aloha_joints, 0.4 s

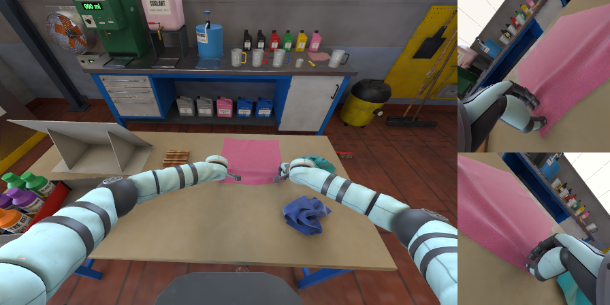R joints 39 43 -56 83 42 -61 75, 535 -234 861, 1 0 -100, 100 -4 0, 1, tips 14 37 100, 18 50 103, 3 52 103. L joints 57 18 -74 66 43 -67 91, 547 26 863, 1 0 -100, -100 4 0, 23, tips 13 -23 104, 18 -58 105, 3 -58 105. Torso joints 366. Base. Head 0 45. Camera 86 -1 1498, 69 0 -72, 0 -100 0
[1.000, 0.320, -1.284, 1.152, 0.747, -1.173, 1.592, 0.28, 0.013, -0.023, 0.104, 0.018, -0.058, 0.105, 0.003, -0.058, 0.105, 0.682, 0.758, -0.977, 1.449, 0.727, -1.067, 1.314, 0.01, 0.014, 0.037, 0.100, 0.018, 0.050, 0.103, 0.003, 0.052, 0.103, 0.366, 0.000, 0.000, 0.000, 0.001, 0.785]

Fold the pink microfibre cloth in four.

[0.999, 0.317, -1.286, 1.142, 0.746, -1.166, 1.588, 0.30, 0.013, -0.025, 0.104, 0.018, -0.056, 0.105, 0.003, -0.058, 0.105, 0.682, 0.753, -0.979, 1.438, 0.725, -1.060, 1.311, 0.14, 0.013, 0.029, 0.104, 0.017, 0.052, 0.105, 0.003, 0.054, 0.105, 0.366, 0.000, 0.000, 0.000, 0.001, 0.785]
